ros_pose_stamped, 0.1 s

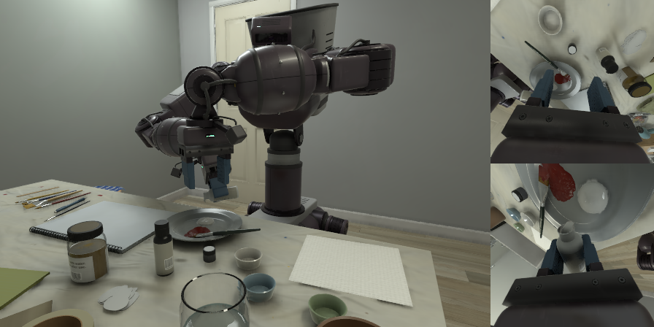R 578 71 80, 28 50 -82, -61 -57 -55, 33. L 743 167 173, 1 0 -100, 87 -50 1, 58. Camera 1169 529 318, -83 -53 -20, -54 84 -1
right_pose: {position: {x: 0.5783, y: 0.0712, z: 0.0795}, orientation: {x: -0.884, y: 0.358, z: -0.036, w: 0.299}}
right_gripper: {position: 0.0331}
left_pose: {position: {x: 0.7430, y: 0.1671, z: 0.1728}, orientation: {x: 0.866, y: 0.501, z: 0.003, w: 0.002}}
left_gripper: {position: 0.0585}

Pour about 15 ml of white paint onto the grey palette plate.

right_pose: {position: {x: 0.5777, y: 0.0729, z: 0.0878}, orientation: {x: -0.888, y: 0.303, z: -0.186, w: 0.293}}
right_gripper: {position: 0.0247}
left_pose: {position: {x: 0.7429, y: 0.1673, z: 0.1729}, orientation: {x: 0.865, y: 0.501, z: 0.003, w: 0.001}}
